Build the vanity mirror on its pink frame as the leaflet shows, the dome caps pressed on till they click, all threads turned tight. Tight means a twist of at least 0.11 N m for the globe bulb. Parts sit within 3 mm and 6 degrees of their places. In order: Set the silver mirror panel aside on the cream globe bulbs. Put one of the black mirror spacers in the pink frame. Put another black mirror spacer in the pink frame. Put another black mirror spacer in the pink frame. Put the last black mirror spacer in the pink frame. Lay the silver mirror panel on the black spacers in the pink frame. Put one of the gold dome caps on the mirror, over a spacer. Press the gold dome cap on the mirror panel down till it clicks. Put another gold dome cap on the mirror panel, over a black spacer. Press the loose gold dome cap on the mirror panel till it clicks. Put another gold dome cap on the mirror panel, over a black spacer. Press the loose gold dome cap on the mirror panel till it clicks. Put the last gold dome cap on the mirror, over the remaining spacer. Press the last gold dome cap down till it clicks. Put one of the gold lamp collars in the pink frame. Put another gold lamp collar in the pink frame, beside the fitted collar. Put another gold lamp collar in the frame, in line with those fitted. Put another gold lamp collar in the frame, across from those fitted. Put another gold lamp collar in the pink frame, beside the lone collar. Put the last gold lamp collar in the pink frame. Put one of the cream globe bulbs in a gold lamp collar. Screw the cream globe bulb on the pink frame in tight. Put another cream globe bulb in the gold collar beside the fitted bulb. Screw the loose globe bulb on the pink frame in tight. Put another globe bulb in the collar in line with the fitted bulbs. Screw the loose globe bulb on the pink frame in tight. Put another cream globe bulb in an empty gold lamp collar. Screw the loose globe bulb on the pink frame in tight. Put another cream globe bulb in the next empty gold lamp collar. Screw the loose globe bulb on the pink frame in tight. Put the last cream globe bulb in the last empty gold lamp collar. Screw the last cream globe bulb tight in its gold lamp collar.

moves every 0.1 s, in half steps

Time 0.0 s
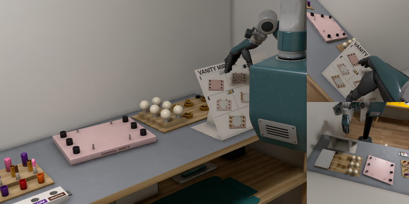C519 R582602631500600500426500567096t515488623i521606624m504606625r487607622l472604602e669599609

R499498497
hold
Ri501500500r500489501l500498501
Ri502500500m501500500r500458494l502476507
Ri502500500m502500500r502437467l506446496
Rm502500500r503449447l507439468
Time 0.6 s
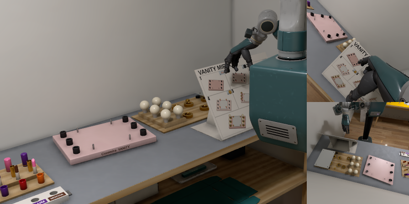C519 R582602631500600500426500567096t515488623i523605624m505606625r488563614l474577609e669599609

Rr502476456l505461455
Rr501496479l501489465
Rl500501483
Rr500500498
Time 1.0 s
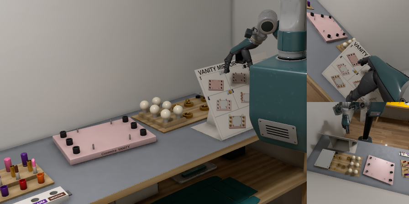C519 R582602631500600500426500567096t515488623i523606624m506606625r490539570l478539564e669599609

R499494497r500501496l501500497
R499482497e498492499
R499466497r500500498e499476497
R501452496r500500499e499460497
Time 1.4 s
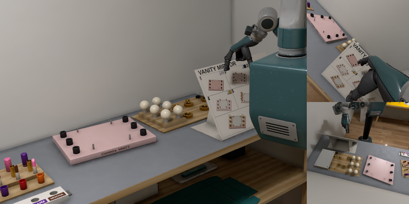C519 R582599631500600500426500567096t515488623i523606624m506606625r490540567l479539560e669595609

R499442494e500450500
R498442496e499448502
R499446497e500454500
R499452497e501462498
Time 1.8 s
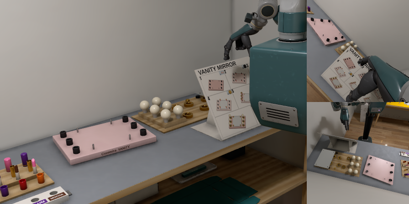C519 R582587631500600500426500567096t515488623i523606624m506606625r490540566l479539560e669584609

R499454497e499464497
R499454497e498462499
R499458497e498466499
R499466497e498476496
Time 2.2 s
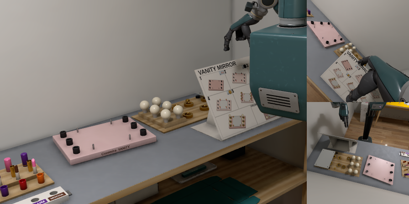C519 R582579631500600500426500567096t515488623i523606624m506606625r490540566l479539560e669575609

hold
hold
hold
hold
